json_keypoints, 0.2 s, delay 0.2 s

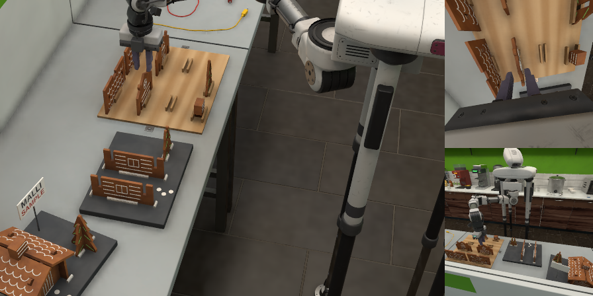R 763 -102 128, -1 0 -100, -100 -2 1, 24. Base. Camera 194 1469 1383, 15 -71 -69, -97 -23 3
{"arm": {"points": [764.0, -102.0, 248.1, 785.4, -101.2, 128.0, 741.1, -102.0, 128.3]}, "base": [0.0, 0.0, 0.000]}

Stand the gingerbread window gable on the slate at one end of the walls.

{"arm": {"points": [762.8, -97.3, 222.3, 784.9, -97.3, 102.3, 740.6, -98.1, 102.3]}, "base": [-0.1, -0.3, 0.000]}
